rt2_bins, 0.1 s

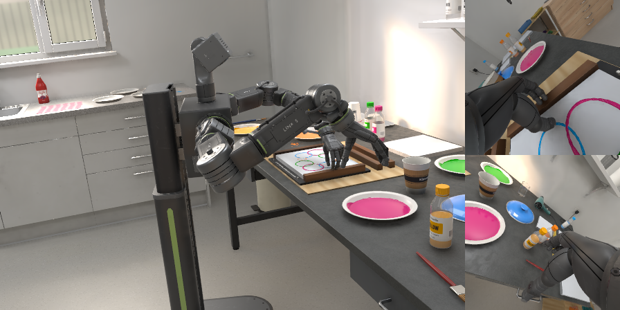R 441 -470 252, 0 0 -100, 100 0 0, 81, tips 13 -10 103, 18 89 104, 3 90 105, -11 90 102, -24 88 86. L 488 107 51, 1 -3 -100, -25 97 -3, 34, tips 13 -15 104, 20 -61 104, 5 -61 104, -8 -34 55, -18 -33 50. Base. Camera 118 -1589 645, 0 96 -29, 100 -3 -9

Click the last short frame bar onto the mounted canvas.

0 128 128 128 128 128 128 0 128 128 128 128 128 128 128 128 128 128 128 128 128 128 128 128 128 130 128 128 128 140 128 128 128 128 127 128 128 128 128 128 128 128 128 128 128 128 128 128
